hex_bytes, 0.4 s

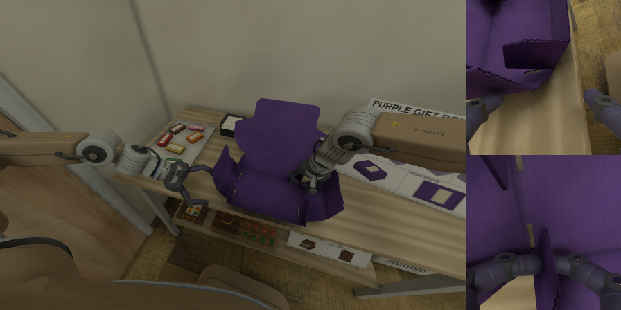R 246 487 329, -4 98 21, -90 -12 43, 0, tips 0 -9 127, 0 6 130. L -80 448 289, 76 65 5, -25 36 -90, 77, tips 0 47 146, 0 -47 147. Base. Head 19 45. Camera 520, 0 71 71, 100 0 0

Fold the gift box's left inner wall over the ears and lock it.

8838868EC8217F6C05FFF8007FD80E800800800A4F806979A4682786A6438008008008007FF7F3800800800800800
